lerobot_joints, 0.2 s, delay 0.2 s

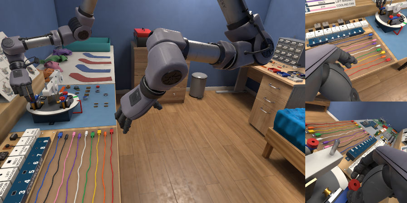R joints 6 29 75 70 -85 -88, 380 -370 142, -8 8 -99, 22 97 6, 23, tips 15 28 124, 22 66 125, 5 67 125, -11 40 66, -27 38 59. L joints -35 26 138 51 -86 0, 180 210 268, -53 -26 -81, -77 55 32, 96, tips 15 12 123, 26 -105 124, 5 -106 125, -16 -106 122, -40 -102 103. Torso joints 772. Base. Camera 493 598 568, -60 -65 -46, -75 66 5
{"right_j1.pos": 5.7, "right_j2.pos": 29.2, "right_j3.pos": 74.7, "right_j4.pos": 70.4, "right_j5.pos": -84.9, "right_j6.pos": -87.6, "right_grip.pos": 24, "right_thumb_x.pos": 14.6, "right_thumb_y.pos": 28.5, "right_thumb_z.pos": 123.9, "right_index_x.pos": 22.2, "right_index_y.pos": 66.5, "right_index_z.pos": 125.1, "right_middle_x.pos": 5.0, "right_middle_y.pos": 66.8, "right_middle_z.pos": 125.0, "right_ring_x.pos": -11.3, "right_ring_y.pos": 39.9, "right_ring_z.pos": 66.2, "right_little_x.pos": -27.1, "right_little_y.pos": 37.8, "right_little_z.pos": 59.2, "left_j1.pos": -34.6, "left_j2.pos": 25.6, "left_j3.pos": 137.7, "left_j4.pos": 51.1, "left_j5.pos": -86.0, "left_j6.pos": 0.0, "left_grip.pos": 100, "left_thumb_x.pos": 15.0, "left_thumb_y.pos": 12.0, "left_thumb_z.pos": 123.1, "left_index_x.pos": 25.9, "left_index_y.pos": -105.4, "left_index_z.pos": 124.4, "left_middle_x.pos": 5.0, "left_middle_y.pos": -106.2, "left_middle_z.pos": 125.3, "left_ring_x.pos": -16.1, "left_ring_y.pos": -106.3, "left_ring_z.pos": 121.7, "left_little_x.pos": -39.7, "left_little_y.pos": -102.0, "left_little_z.pos": 103.2, "t1.pos": 771.6, "forward.pos": 0.0, "left.pos": 0.0, "turn_left.pos": 0.0}

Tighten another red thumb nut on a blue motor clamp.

{"right_j1.pos": 12.4, "right_j2.pos": 26.7, "right_j3.pos": 66.2, "right_j4.pos": 67.0, "right_j5.pos": -94.5, "right_j6.pos": -100.5, "right_grip.pos": 15, "right_thumb_x.pos": 15.8, "right_thumb_y.pos": 37.3, "right_thumb_z.pos": 122.3, "right_index_x.pos": 22.1, "right_index_y.pos": 61.9, "right_index_z.pos": 124.2, "right_middle_x.pos": 5.0, "right_middle_y.pos": 61.7, "right_middle_z.pos": 124.0, "right_ring_x.pos": -11.3, "right_ring_y.pos": 39.9, "right_ring_z.pos": 65.2, "right_little_x.pos": -27.4, "right_little_y.pos": 37.8, "right_little_z.pos": 58.9, "left_j1.pos": -34.6, "left_j2.pos": 25.7, "left_j3.pos": 137.7, "left_j4.pos": 51.2, "left_j5.pos": -85.9, "left_j6.pos": 0.0, "left_grip.pos": 100, "left_thumb_x.pos": 15.0, "left_thumb_y.pos": 11.9, "left_thumb_z.pos": 123.1, "left_index_x.pos": 25.9, "left_index_y.pos": -105.4, "left_index_z.pos": 124.4, "left_middle_x.pos": 5.0, "left_middle_y.pos": -106.2, "left_middle_z.pos": 125.3, "left_ring_x.pos": -16.1, "left_ring_y.pos": -106.3, "left_ring_z.pos": 121.7, "left_little_x.pos": -39.7, "left_little_y.pos": -102.0, "left_little_z.pos": 103.2, "t1.pos": 771.6, "forward.pos": 0.0, "left.pos": 0.0, "turn_left.pos": 0.0}
